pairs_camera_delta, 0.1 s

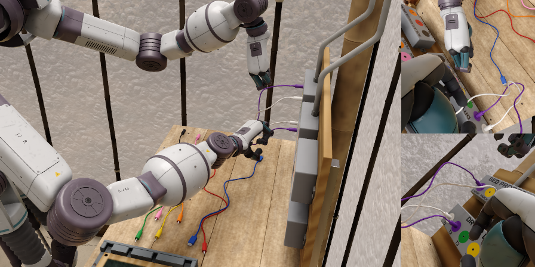R 213 43 1342, 59 45 67, 46 -87 18, 14, tips 24 34 133, 26 82 135, 9 55 93. L 216 -190 1343, 41 36 84, 4 -93 37, 14, tips 25 -34 134, 26 -83 135, 8 -54 93. Base. Camera 872, 0 -85 -52

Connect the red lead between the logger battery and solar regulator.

R: position x=-29 y=+28 z=-31 rotation rx=+0.0 ry=+5.5 rz=+9.2 thumb thumb_x=+0 thumb_y=+0 thumb_z=+0 index index_x=+0 index_y=+0 index_z=+1 middle middle_x=+0 middle_y=+0 middle_z=+0 | L: position x=-7 y=+21 z=+1 rotation rx=+0.0 ry=-6.7 rz=-8.2 grip=+1 thumb thumb_x=+0 thumb_y=+0 thumb_z=+0 index index_x=+0 index_y=+0 index_z=+0 middle middle_x=+0 middle_y=+0 middle_z=+0 | base forward=+0 left=+0 turn_left=+0.0
